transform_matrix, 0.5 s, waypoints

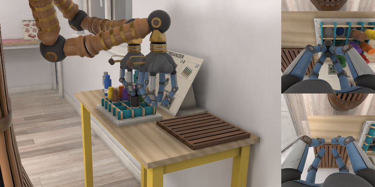R 497 -250 997, -1 0 -100, 66 76 0, 37, tips 0 -28 179, 28 0 179, 0 28 179, -28 0 179. L 518 43 954, 0 -2 -100, -76 65 -1, 20, tips 0 19 178, 20 0 179, 0 -20 178, -19 0 179. Base. Camera 20 -1302 1351, 35 90 -27, 93 -36 0
right matrix: -0.755 0.655 -0.007 0.497 0.655 0.755 0.003 -0.250 0.007 -0.002 -1.000 0.997; gripper: 0.037; thumb: 0.000 -0.028 0.179; index: 0.028 0.000 0.179; middle: 0.000 0.028 0.179; ring: -0.028 0.000 0.179
left matrix: -0.652 -0.758 0.003 0.518 -0.758 0.652 -0.017 0.043 0.011 -0.014 -1.000 0.954; gripper: 0.020; thumb: 0.000 0.019 0.178; index: 0.020 0.000 0.179; middle: 0.000 -0.020 0.178; ring: -0.019 0.000 0.179
base: 0.000 0.000 0.000

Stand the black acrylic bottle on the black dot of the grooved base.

right thumb: 0.000 -0.029 0.179; middle: 0.000 0.029 0.179
left matrix: -0.652 -0.758 0.003 0.517 -0.758 0.652 -0.017 0.043 0.011 -0.014 -1.000 0.954; gripper: 0.026; thumb: 0.000 0.023 0.177; index: 0.023 0.000 0.178; middle: 0.000 -0.023 0.179; ring: -0.022 0.001 0.179
